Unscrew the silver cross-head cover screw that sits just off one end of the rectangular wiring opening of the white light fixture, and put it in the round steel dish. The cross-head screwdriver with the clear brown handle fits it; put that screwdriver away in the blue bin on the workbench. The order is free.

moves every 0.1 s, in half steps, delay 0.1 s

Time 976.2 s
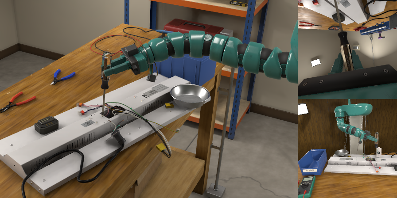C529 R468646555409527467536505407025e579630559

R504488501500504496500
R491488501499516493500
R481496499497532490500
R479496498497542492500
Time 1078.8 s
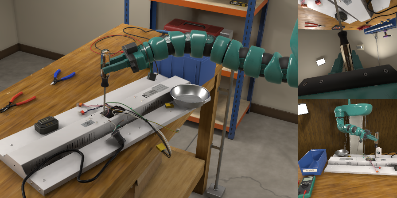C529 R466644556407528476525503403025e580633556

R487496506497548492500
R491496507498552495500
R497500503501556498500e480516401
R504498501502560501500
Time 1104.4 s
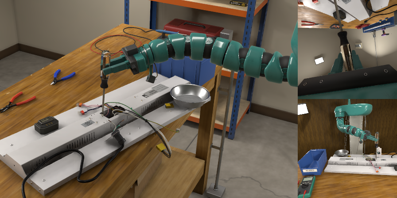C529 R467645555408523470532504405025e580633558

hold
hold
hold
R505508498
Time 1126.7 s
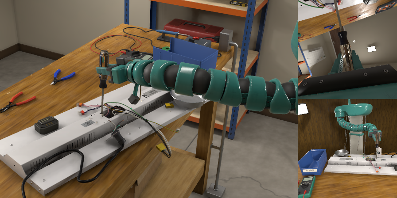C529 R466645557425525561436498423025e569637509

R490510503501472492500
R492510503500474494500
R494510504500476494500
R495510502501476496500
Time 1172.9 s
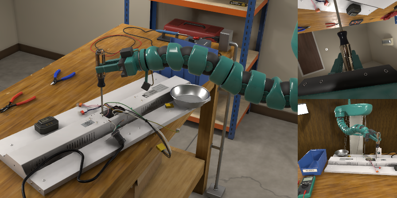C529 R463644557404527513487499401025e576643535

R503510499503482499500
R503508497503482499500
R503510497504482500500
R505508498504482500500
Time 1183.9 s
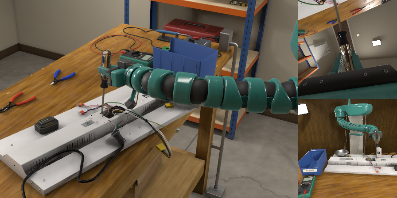C529 R468644557432515571427495431025e568636504

R492508503499480491500
R490508503500476489500
R488508502502474490500
R488508502502472490500
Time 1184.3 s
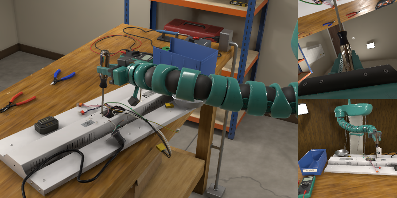C529 R467644557424519562436497423025e570641510

R490510503501472492500
R494510504500474494500
R495510502500476496500
R495510502501476496500
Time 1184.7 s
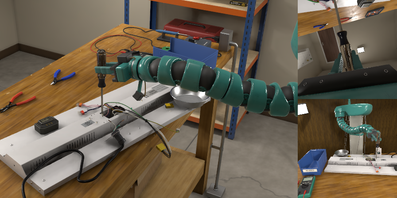C529 R464644557414523546452499412025e573643520

R496508500501478496500
R497508503501480496500
R497510501501480496500
R499508502501480496500
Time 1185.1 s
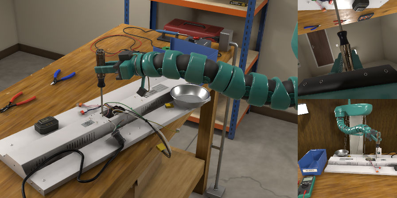C529 R464644557409524532466499406025e576642529

R500508500501482498500
R501508498503482499500
R500506496503482499500e514468545
R501508496501480496500e513458548
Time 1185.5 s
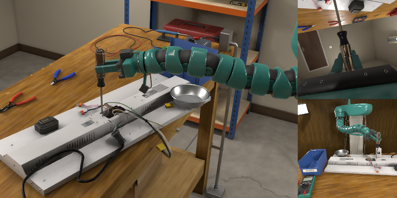C529 R463644557405524520479499402025e579638538

R502508490501478496500e510444549
R505508498501482498500e511442543
R507508505501486498500e506482533
R507508505501486496500e501530520
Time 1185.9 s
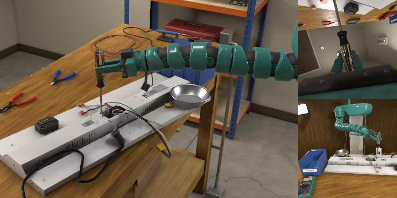C529 R463644556403523507492499400025e581629547

R504510500501482498500e499548513
R506508496502480501500e498546510
R507510494504480501500
R506510490506480502500
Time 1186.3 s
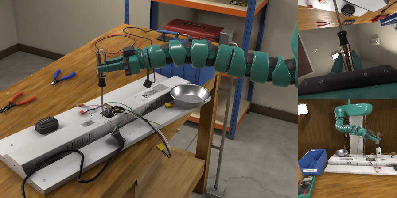C529 R464644558403523495504498400025e581636550

R507510492505478504500
R507510492505478504500
R509510493505476504500
R510510491507474505500
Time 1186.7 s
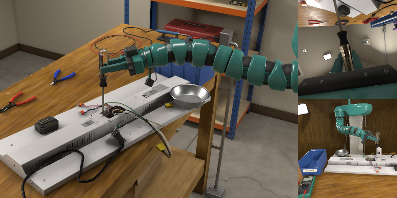C529 R466644557404519482519501402025e581639554

R509510493505478504500
R509510493505482504500
R505508493
R501508496503496499500
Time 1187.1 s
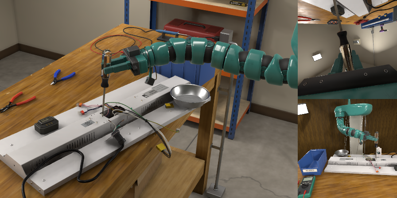C529 R468644556407515467534504406025e581636559

hold
hold
hold
R503506497
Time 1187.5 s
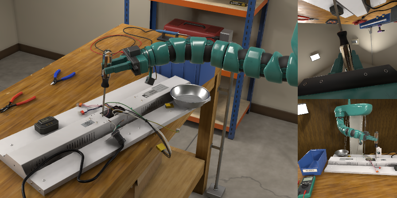C529 R468644555407515466535505407025e580635560

R505502498
R506494500
R503488499501502496500
R490488498498516495500
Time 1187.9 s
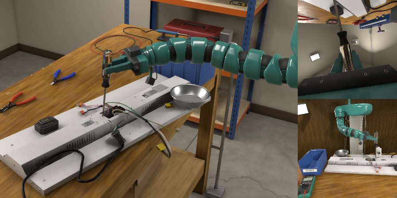C529 R469644556407516466535505407025e581636560

R480494496497532492500
R479496498497540492500e489534435
R486496503497544492500
R489498506497548492500
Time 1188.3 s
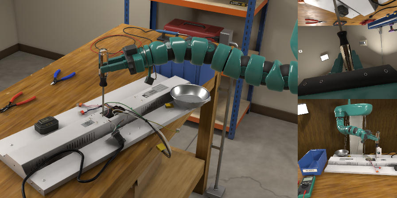C529 R465643556404521482518502402025e580639552

R491498505498550495500
R497494503501552498500
R501496503502556501500e480504399
R506494500501556503500e477494402
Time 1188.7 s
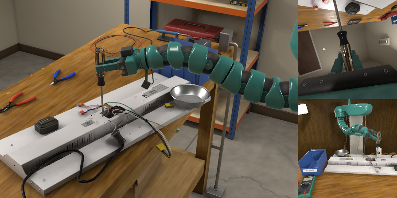C529 R463643557405526515484500401025e576643534

R512494498501552507500e478490405
R517494496503550508500e480484410
R519494497503550510500e476470415
R521494496502546512500
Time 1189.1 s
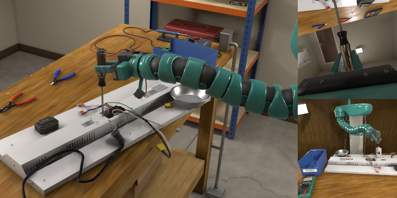C529 R465643558416523550449500414025e572642515

R524498495501542513500
R517492494501528509500
R509492495500510504500
hold
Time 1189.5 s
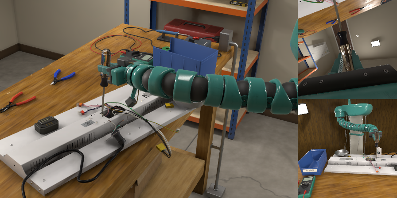C529 R468643557431516571428496431025e568634504

R504498500
hold
hold
hold
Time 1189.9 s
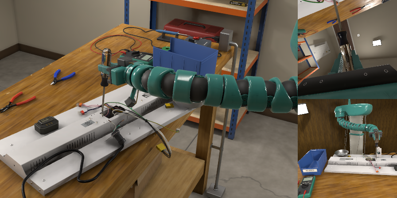C529 R468643557432516572427495432025e567634503

hold
R501496496
hold
R503496499
hold
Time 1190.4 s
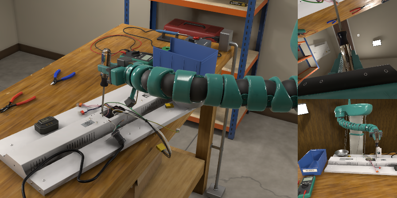C529 R468642557432516572427495432025e567634503

hold
hold
R503500499
R503504499
R502510501
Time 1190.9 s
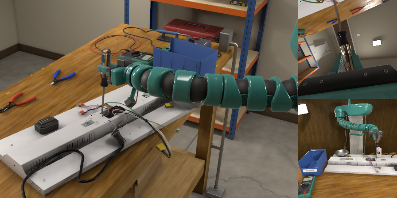C529 R468643557432516572427495432025e567634503

R502512501
R500508500501494498500
R496508500500488496500
R493508501499480491500
